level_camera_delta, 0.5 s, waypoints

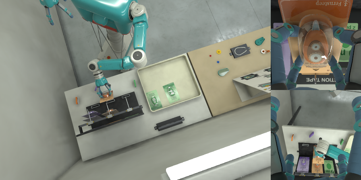R -392 705 515, 0 100 0, 93 0 -38, 126, tips 0 -73 123, 72 0 123, 0 72 123, -72 0 123. L -203 1052 130, 27 53 -81, 55 60 58, 61, tips 0 38 123, 38 0 123, 0 -37 123, -36 0 122. Base. Camera 1201, 0 99 15, 100 0 0

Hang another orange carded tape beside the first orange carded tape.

R500499500500500500500 L504450487496503500485t500487497i481503495m500517496r516503496 B500500500
